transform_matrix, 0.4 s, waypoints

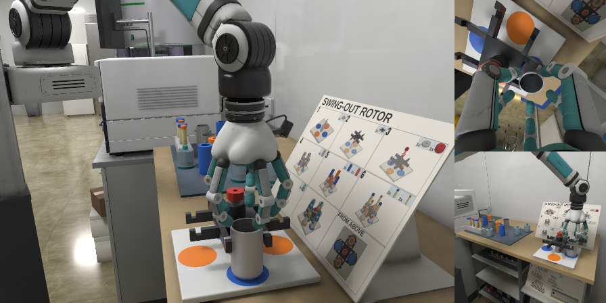R 231 -628 129, 1 1 -100, -72 -70 -1, 63, tips 0 -39 146, 40 -13 147, 23 32 146, -23 32 146, -38 -12 146. Base. Camera -87 -1059 376, 53 80 -27, 83 -56 -3
matrix: 0.698 -0.716 0.005 0.231 -0.716 -0.698 0.014 -0.628 -0.006 -0.013 -1.000 0.129; gripper: 0.063; thumb: 0.000 -0.039 0.146; index: 0.040 -0.013 0.147; middle: 0.023 0.032 0.146; ring: -0.023 0.032 0.146; little: -0.038 -0.012 0.146
base: 0.000 0.000 0.000

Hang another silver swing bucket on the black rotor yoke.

matrix: 0.698 -0.716 0.004 0.263 -0.716 -0.698 0.016 -0.563 -0.009 -0.014 -1.000 0.168; index: 0.038 -0.012 0.146
